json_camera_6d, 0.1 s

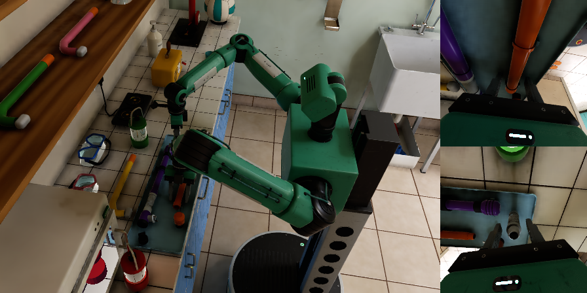R -185 -56 1601, -6 73 68, -11 -69 72, 55. L -156 195 1413, -10 94 32, 99 13 -7, 50. Camera 2022, 5 -73 -69
{"right": {"position": [-0.185, -0.056, 1.601], "rotation": [-0.992, 0.035, -0.118, -0.110, -0.686, 0.719], "gripper": 0.055}, "left": {"position": [-0.156, 0.195, 1.413], "rotation": [0.112, -0.306, 0.946, 0.988, 0.134, -0.073], "gripper": 0.050}}

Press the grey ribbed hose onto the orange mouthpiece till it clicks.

{"right": {"position": [-0.185, -0.056, 1.601], "rotation": [-0.992, 0.035, -0.119, -0.110, -0.691, 0.715], "gripper": 0.019}, "left": {"position": [-0.156, 0.195, 1.413], "rotation": [0.111, -0.306, 0.945, 0.988, 0.133, -0.073], "gripper": 0.016}}
